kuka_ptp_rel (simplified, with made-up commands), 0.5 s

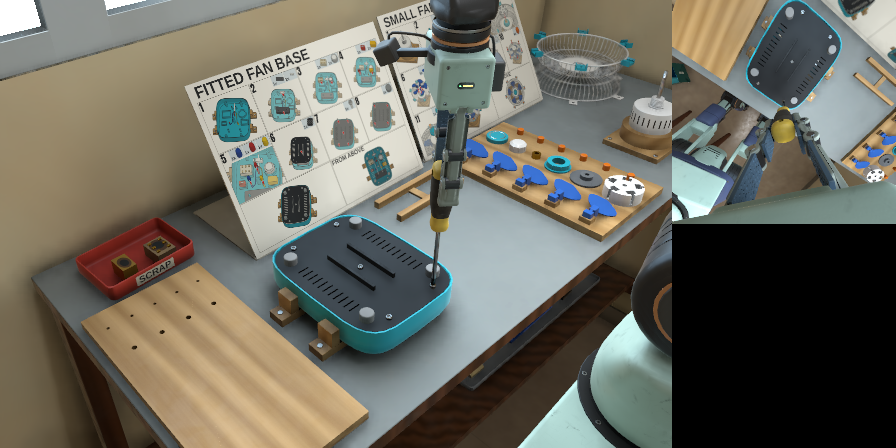R joints -10 8 -33 123 5 50 -74, 370 -131 1021, 0 0 -100, 74 -68 0, 31. Torso joints 371. Base. Camera -25 461 1469, 57 -57 -59, -71 -70 -1

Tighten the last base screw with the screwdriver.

PTP_REL {A1 -4.83, A2 0.14, A3 -5.02, A4 0.43, A5 1.28, A6 -0.07, A7 60.83}
GRIP(22.1)
